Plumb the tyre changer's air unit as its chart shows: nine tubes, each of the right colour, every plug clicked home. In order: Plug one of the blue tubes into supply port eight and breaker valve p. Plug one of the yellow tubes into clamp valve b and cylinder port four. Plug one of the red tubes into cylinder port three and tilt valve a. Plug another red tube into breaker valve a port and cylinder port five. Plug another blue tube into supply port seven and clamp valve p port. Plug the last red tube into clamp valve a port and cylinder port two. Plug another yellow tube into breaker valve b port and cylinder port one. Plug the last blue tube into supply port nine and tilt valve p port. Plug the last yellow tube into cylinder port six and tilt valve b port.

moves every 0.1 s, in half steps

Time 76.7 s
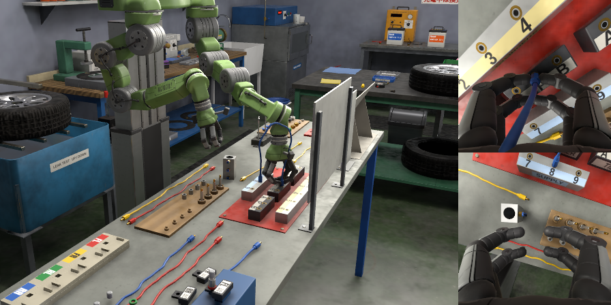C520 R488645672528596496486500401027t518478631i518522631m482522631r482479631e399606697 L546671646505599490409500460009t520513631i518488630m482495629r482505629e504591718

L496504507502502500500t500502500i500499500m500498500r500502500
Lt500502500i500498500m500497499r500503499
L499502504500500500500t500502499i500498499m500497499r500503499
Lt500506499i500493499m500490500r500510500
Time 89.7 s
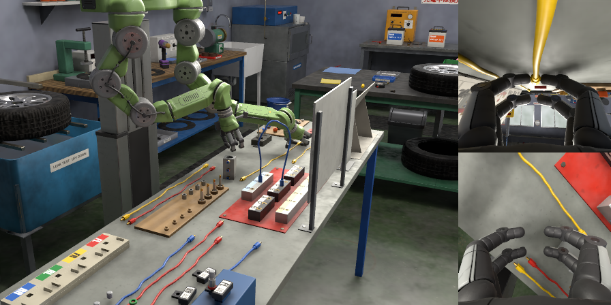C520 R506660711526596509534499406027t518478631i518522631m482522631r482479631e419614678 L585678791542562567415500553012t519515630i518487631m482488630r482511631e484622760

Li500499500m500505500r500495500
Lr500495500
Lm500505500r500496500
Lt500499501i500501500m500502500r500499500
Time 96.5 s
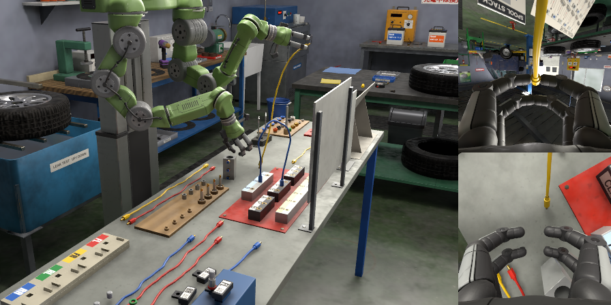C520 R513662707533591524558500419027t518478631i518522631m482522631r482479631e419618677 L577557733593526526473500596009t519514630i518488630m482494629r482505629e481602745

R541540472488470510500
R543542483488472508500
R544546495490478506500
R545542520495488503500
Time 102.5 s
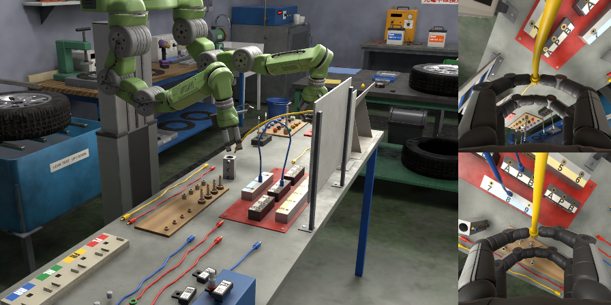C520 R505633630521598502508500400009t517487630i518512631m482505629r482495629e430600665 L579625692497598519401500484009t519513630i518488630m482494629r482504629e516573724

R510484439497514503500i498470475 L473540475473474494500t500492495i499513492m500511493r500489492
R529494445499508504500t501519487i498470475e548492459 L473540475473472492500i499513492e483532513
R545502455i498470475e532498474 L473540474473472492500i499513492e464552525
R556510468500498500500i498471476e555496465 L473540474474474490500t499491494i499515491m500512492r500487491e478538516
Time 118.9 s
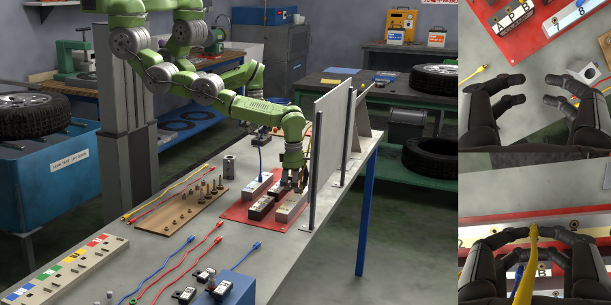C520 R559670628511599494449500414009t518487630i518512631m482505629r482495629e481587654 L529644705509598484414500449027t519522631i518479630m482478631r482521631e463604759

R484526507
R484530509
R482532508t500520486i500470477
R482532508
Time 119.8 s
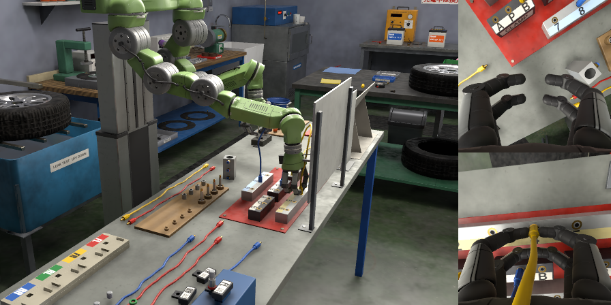C520 R559672628511599494449500414010t518487630i518512630m482505629r482495629e481588654 L529644705509598484414500449027t519522631i518479630m482478631r482521631e464604759

R487510505
R488504506
R491502504
R491502504
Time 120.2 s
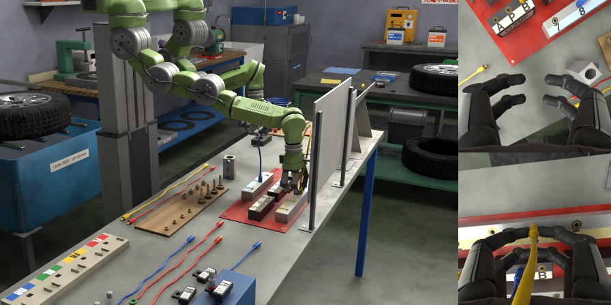C520 R559671628510599494449500414009t518487630i518512630m482505629r482495629e481587654 L530644705509598484414500449027t519522631i518479630m482478631r482521631e463604759

hold
hold
R496496501500500500500
hold
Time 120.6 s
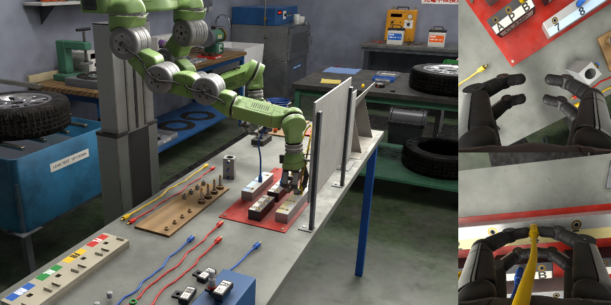C520 R559671628510599494449500414009t518487630i518512631m482505629r482495629e482587654 L529644705509598484414500449027t519522631i518479630m482478631r482521631e463604760

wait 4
Rm500476479
Rm500477479r500524480
Ri500470476r500523479
R493498503t500511494i500483490m500488491r500512491
R491500504t500500501i500499500m500502500r500498500
R491502504t500499500i500501500m500504500r500496500
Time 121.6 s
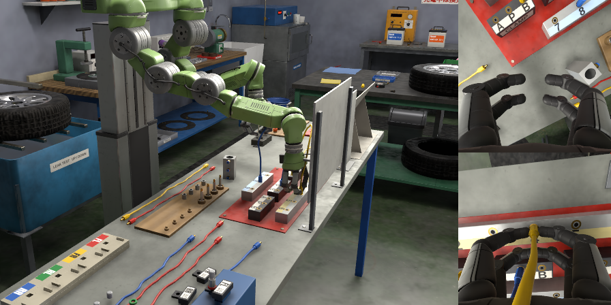C520 R559671628510599494449500414010t518487631i518512631m482506629r482495629e481587654 L529644705509598484414500449027t519522631i518479630m482478631r482521631e463603760

R491504504t500498499m500505500r500495500
Rt500498499i500502500m500504500r500496500
Rt500497499i500502499m500503500r500496500
Rt500493500i500508499m500511501r500489501
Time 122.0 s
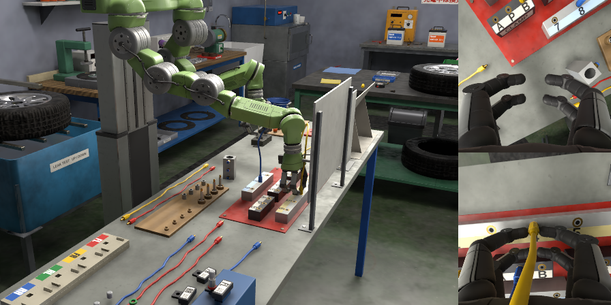C520 R558672628510599494449500414015t518484630i518514631m482511629r482490629e481587654 L529644705509598484414500449027t519522631i518479630m482478631r482521631e463604759

Rt500493500m500512501r500488501
Rt501496500i500506500
Rr500495501
hold
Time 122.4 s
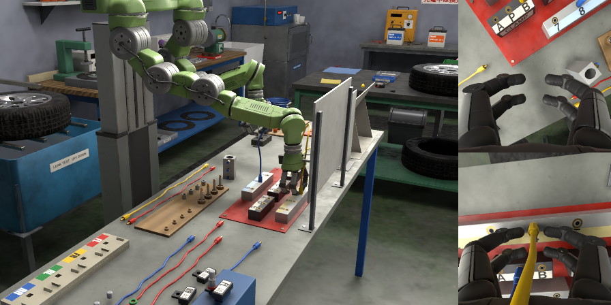C520 R558672628510599494449500414028t519478630i518521631m482522630r482478630e481587654 L529644705509598484414500449027t519522631i518479630m482478631r482521631e463604759

hold
hold
Rm500499500
R495488503
R491474504
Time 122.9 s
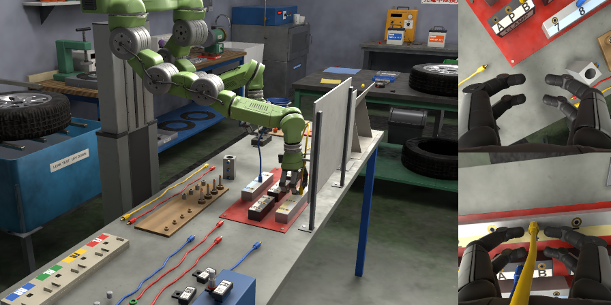C520 R558670628510599494449500414028t519478630i518522631m482522630r482478630e481587654 L529644705509598484414500449027t519522631i518479630m482478631r482521631e463604759

R485456501497502497500
R474440496495504493500
R469430493492504488500
R469426491491500486500
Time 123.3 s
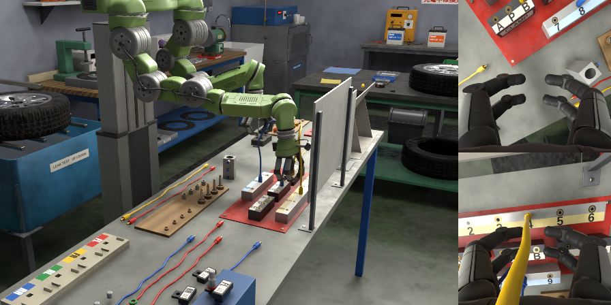C520 R553658627517598490447500415028t519478630i518522631m482521630r482478630e471590657 L529644705509598484414500449027t519522631i518479630m482478631r482521631e463603759

R479440493492498490500
R491470496
R498492498500500500500
hold
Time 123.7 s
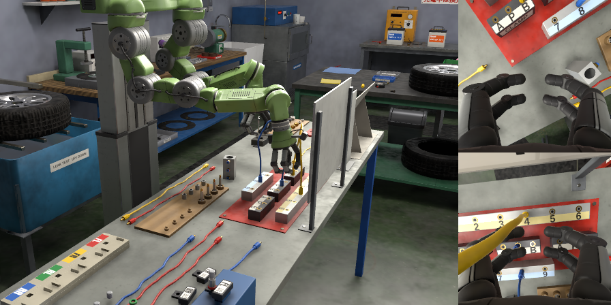C520 R552652626520597488448500415028t519478630i518522631m482521630r482478630e466591658 L529644705509598484414500449027t519522631i518479630m482478631r482521631e464604759

hold
hold
hold
hold
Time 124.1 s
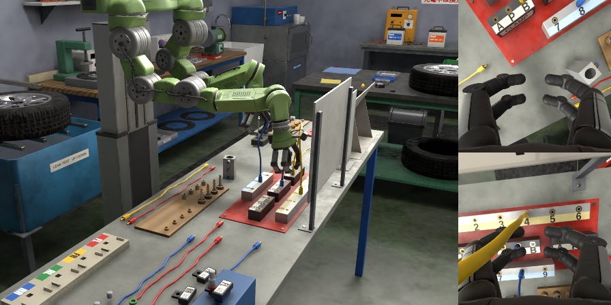C520 R552652626520597488448500415028t519478630i518522631m482521630r482478630e465590658 L529644705509598484414500449027t519522631i518479630m482478631r482521631e463604759

hold
hold
hold
hold
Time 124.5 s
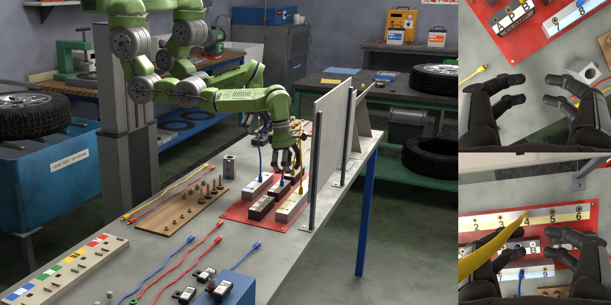C520 R552652626520597488448500415028t519478630i518522631m482521630r482478630e466590658 L529644705509598484414500449027t519522631i518479630m482478631r482521631e464604759

hold
hold
R497480497 L503500503503506503500
R494458492 L511504505511512507500
R491434486 L519508506517518508500
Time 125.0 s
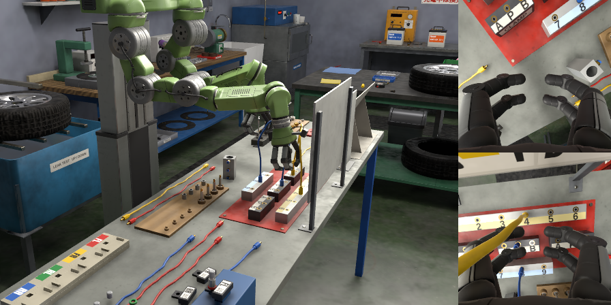C520 R551649626520597488448500415028t519478630i518522631m482521630r482478630e465589658 L530644705507599485412499452027t519522631i518479630m482478631r482521631e466603758

R486418479 L523510509521524509500
R479410473500496500500 L526508510525526510500
R469416466500490500500 L526506512527526508500
R451436460498482498500 L522506511525526506500
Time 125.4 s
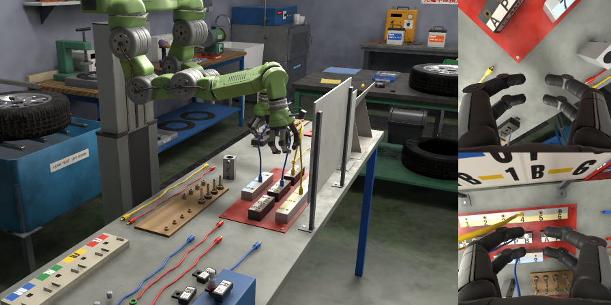C520 R547630620521597488451500413028t519478630i518522631m482521630r482478630e463582656 L536647708498600504405499470027t519522631i518479630m482478631r482521631e476599751

R437456453498474498500 L522506513525526506500
R428482453499470496500 L520506513526526504500
R428504455499468496500 L519504515526528502500
R431522460499466496500 L519504517526528502500
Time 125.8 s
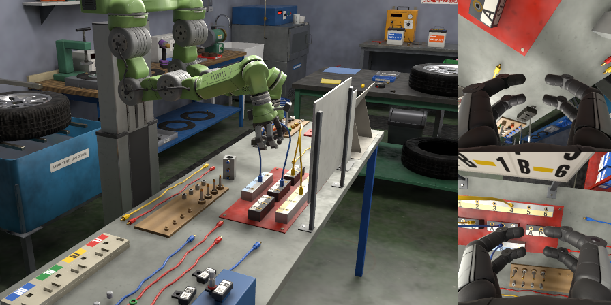C520 R534626610527596492470500405028t519478630i518522631m482521630r482478630e452585653 L541648711497597523401500490027t519522631i518479630m482478631r482521631e482597744

R434528465499466496500 L521504517525526499500
R436534473499468496500e458538495 L519506517525526499500e511496480
R438536484499468496500 L516504518525528497500
R442540501500466498500 L514502521526528495500e499502487
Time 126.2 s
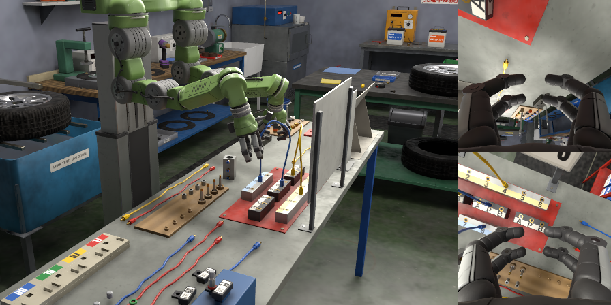C520 R521633604532595498494500400028t519478630i518522631m482521630r482478630e442592652 L546650715503591541400499509027t519522631i518479630m482478631r482521631e485597740

R449542519502466500500 L511502523526528495500e494504492
R457546544502470502500 L511502523524528493500
R467548564500472502500 L511502525525528491500
R480544580499476504500 L510500527525528491500
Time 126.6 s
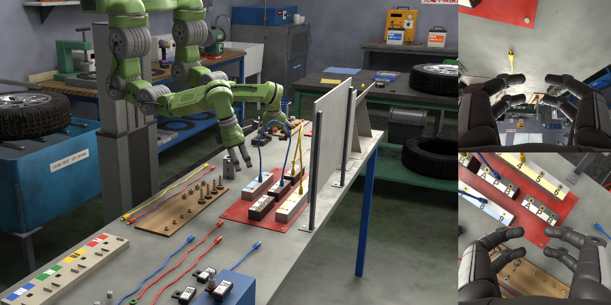C520 R511643612531595505517500402028t519478630i518522631m482521630r482478630e434598658 L549650720517582555404500529027t519522631i518479630m482478631r482521631e483600740

R487540585499480506500 L508500528525528491500
R491536588499482506500 L506500528523528489500
R493538588501482506500 L504500530521528486500
R493538588501482506500 L502498529521528486500
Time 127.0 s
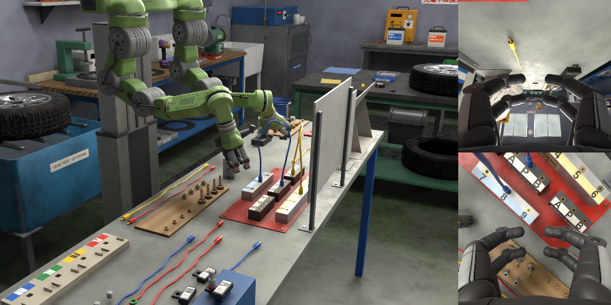C520 R509651630526596508531499405028t519478630i518522631m482521630r482478630e428602666 L551650726535570563413500548027t519522631i518479630m482478631r482521630e476608743

R491536584499484504500 L502498529521526486500
R493528570500486502500 L500498527517522487500
R495522550502490502500 L500498520512516490500
R498512526502494502500 L500498510505510495500
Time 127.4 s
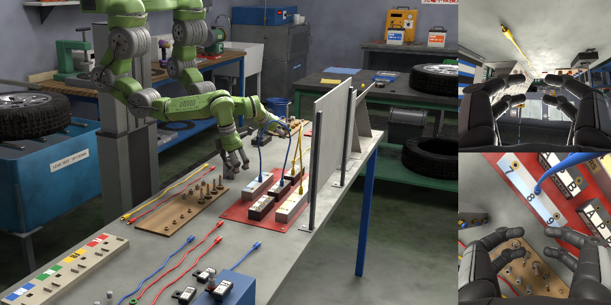C520 R508657644523597510540499408028t519478630i518522631m482521630r482478630e424604671 L552649731549559564421500561027t519522631i518479630m482478631r482521630e470612750

hold
L498500500500500498500
R498498500
hold
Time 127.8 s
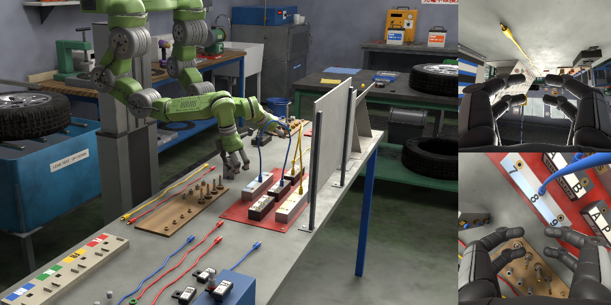C520 R508658646522597510542500409028t519478630i518522631m482521630r482478630e424604671 L552649732552557564422500563027t519522631i518479630m482478631r482521631e469613750

hold
B500497500
B500492500
L498498500 B499486500
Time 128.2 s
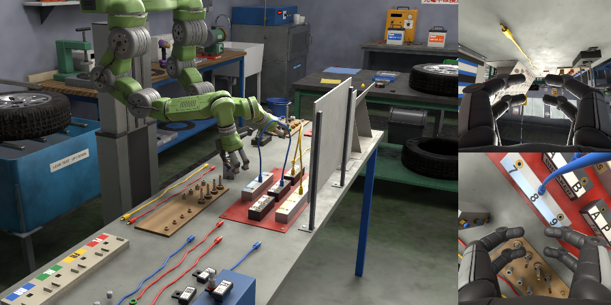C520 R508658646522597510542500409028t519478630i518522631m482521630r482478630e423604670 L551649731552557564422500563027t519522631i518479630m482478631r482521631e468613749

B499480500
B499473500
B499468500
B498463500
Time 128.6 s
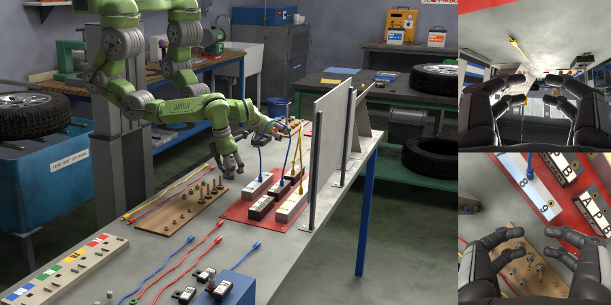C520 R502658636522597510542500409028t519478630i518522631m482521630r482478630e418604660 L546649721552557564422500563027t519522631i518479630m482478631r482521631e463613740

B498458500
B498453500
B497449500
B497446501
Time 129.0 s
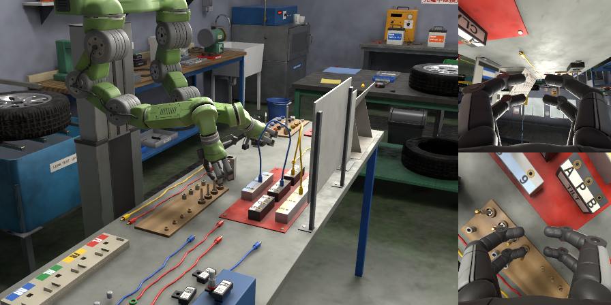C520 R493658619522597510542500409028t519478630i518522631m482521630r482478630e408604643 L537649705552557564422500563027t519522631i518479630m482478631r482521631e453613723

B497443501
B497439500
B497436500
B497435500
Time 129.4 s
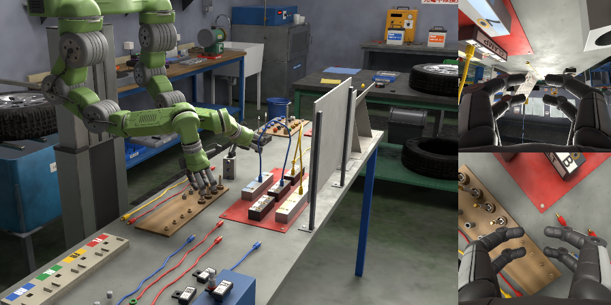C520 R481658600522597510542500409028t519478630i518522631m482521630r482478630e395604621 L525649685552557564422500563027t519522631i518479630m482478631r482521630e441613701

B497433500
B497433500
B497432500
B497433500
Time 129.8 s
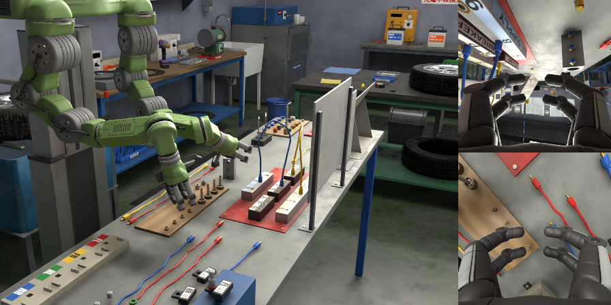C520 R466658572522597511542500409028t519478630i518522631m482521630r482478630e381604596 L509649657552557564422500563027t519522631i518479630m482478631r482521631e426613676

B497433501
B497435501
B497436500
B497439500
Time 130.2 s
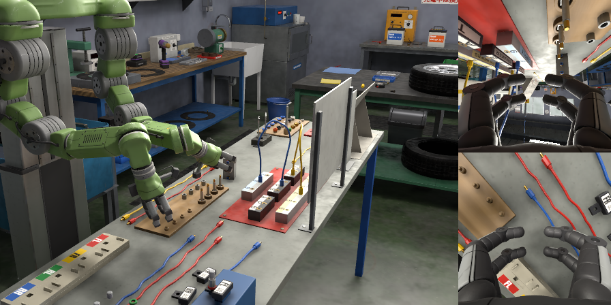C520 R452658547522597511542500409028t519478630i518522631m482521630r482478630e367604572 L495649633552557564422500563027t519522631i518479630m482478631r482521630e412613651

B497442500
B497445500
B498449500
B498454500
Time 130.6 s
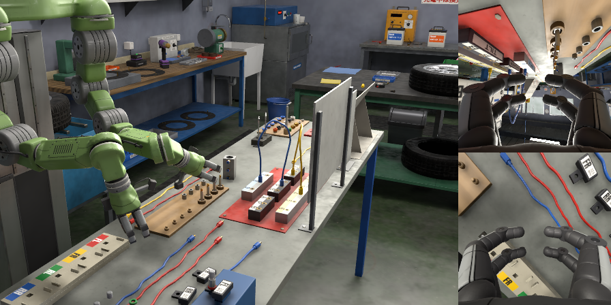C520 R441658529522597511542501409028t519478630i518522631m482521630r482478630e356604551 L485649614552557564422500563027t519522631i518479630m482478631r482521631e401613631

B498458500
B498463500
B499468500
B499474500
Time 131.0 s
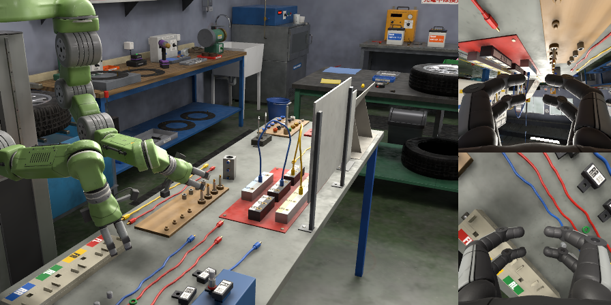C520 R433658514522597511542501409028t519478630i518522631m482521630r482478630e348604537 L476649599552557564422500563027t519522631i518479630m482478631r482521631e393613617

B499479500
B499485500
B500491500
hold
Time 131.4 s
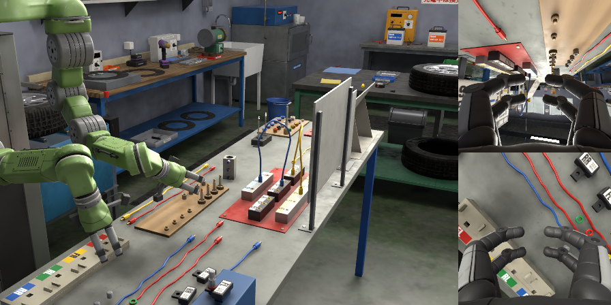C520 R428658506522597511542501409028t519478630i518522631m482521630r482478630e344604531 L472649592552557564422500563027t519522631i518479630m482478631r482521630e389613611

hold
L516510502498496502500
L533522497498490502500
L551534493498484502500
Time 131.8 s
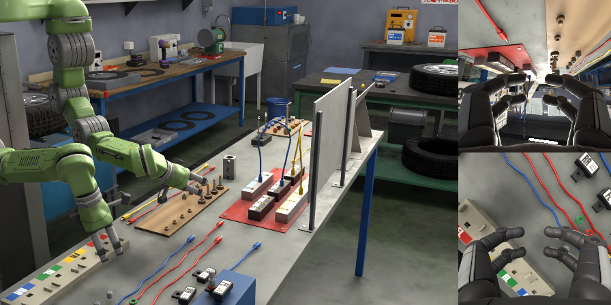C520 R429658507522597510542500409028t519478630i518522631m482521630r482478630e344604531 L476651592549558565420500560027t519522631i518479630m482478631r482521630e393612608

L564544488497482503500
L572550488495480503500
L572548489493480503500
L559540493494484501500
